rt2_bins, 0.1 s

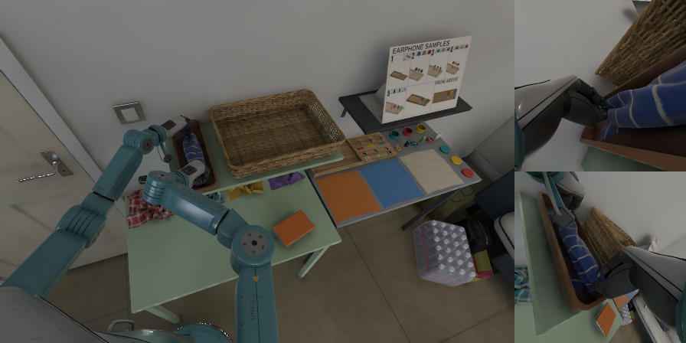R 571 71 371, 21 -7 -98, 93 -30 22, 0, tips 15 45 122, 21 57 125, 4 53 124. L 765 199 370, 51 -6 -86, -80 33 -50, 0, tips 17 -43 123, 22 -59 125, 4 -57 125. Base. Camera 153 -185 1095, 57 9 -81, 24 -97 6

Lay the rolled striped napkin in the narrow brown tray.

0 127 128 128 128 130 126 254 128 128 128 128 128 128 128 128 128 128 128 128 128 128 128 255 128 128 128 128 128 128 128 128 128 128 128 128
